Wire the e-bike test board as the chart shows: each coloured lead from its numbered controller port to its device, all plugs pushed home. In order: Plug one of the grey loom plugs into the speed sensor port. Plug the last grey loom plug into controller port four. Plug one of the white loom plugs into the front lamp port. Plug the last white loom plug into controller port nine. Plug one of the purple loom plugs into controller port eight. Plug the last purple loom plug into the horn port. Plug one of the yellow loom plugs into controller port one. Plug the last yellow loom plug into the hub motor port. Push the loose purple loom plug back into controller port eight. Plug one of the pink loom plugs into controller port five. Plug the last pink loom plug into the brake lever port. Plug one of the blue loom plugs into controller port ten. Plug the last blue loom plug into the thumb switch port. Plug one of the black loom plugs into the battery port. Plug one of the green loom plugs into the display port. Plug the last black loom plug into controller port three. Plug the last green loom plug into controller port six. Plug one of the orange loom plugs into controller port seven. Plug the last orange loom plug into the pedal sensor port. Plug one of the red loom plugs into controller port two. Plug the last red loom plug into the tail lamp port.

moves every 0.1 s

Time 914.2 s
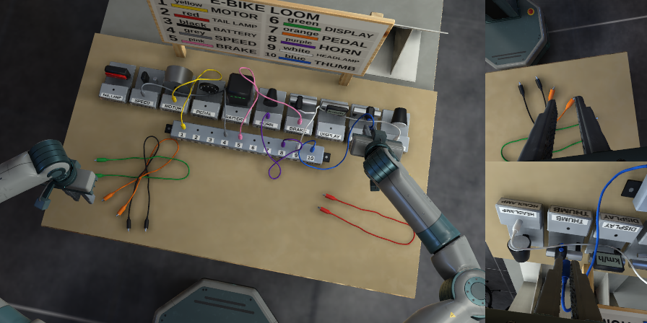C577 R591844351511580559402500519012e619769236 L393824297497599483402501519028e326749258

R505557508
R500544503502500500500
R499532501
R499518500
hold
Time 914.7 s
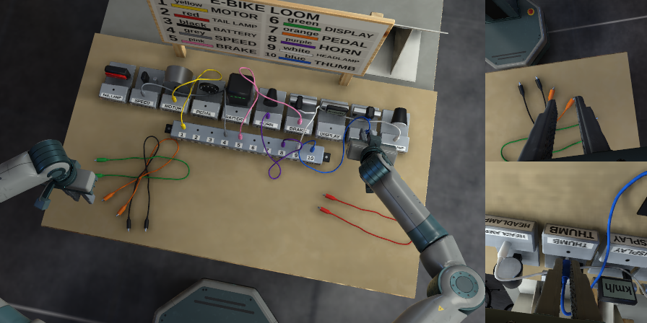C577 R591859353511579561402500519012e616779238 L393824297497599483402501519028e326749258

hold
R499500498
hold
hold
R500502499
R499505499
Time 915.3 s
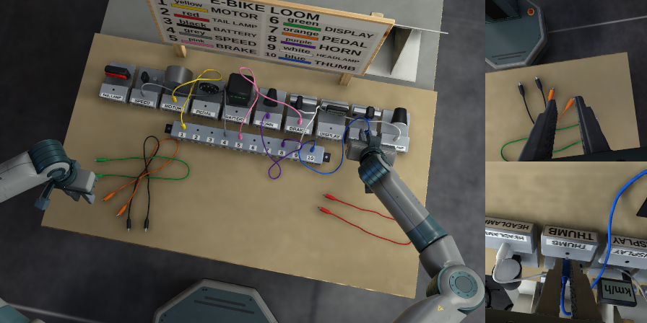C577 R591860353511579561402500519012e616780238 L393824297497599483402501519028e326749258

R499508499
R499510499
R500514499
R500516498
R499516497
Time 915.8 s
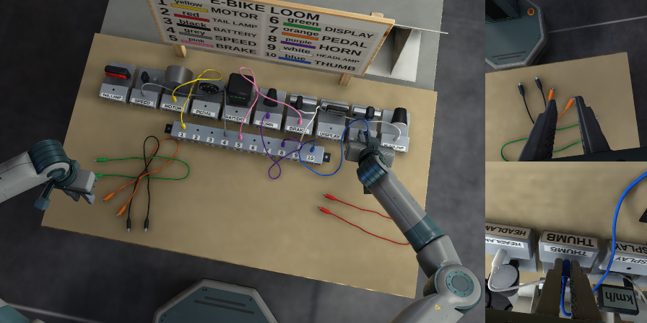C577 R591863353512578561402500519012e615782238 L392824297497599483402501519028e326749258

R500513497
R500506497e497498505
R500499497
R499496497
hold
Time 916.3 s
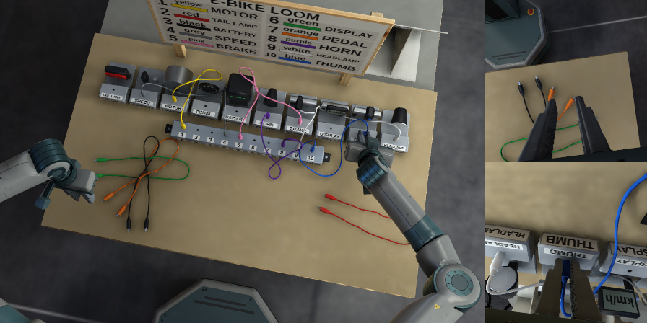C577 R591864354511578561402500519012e615782238 L393824297497599483402501519028e326749259

hold
hold
hold
hold
R499496497500500500516
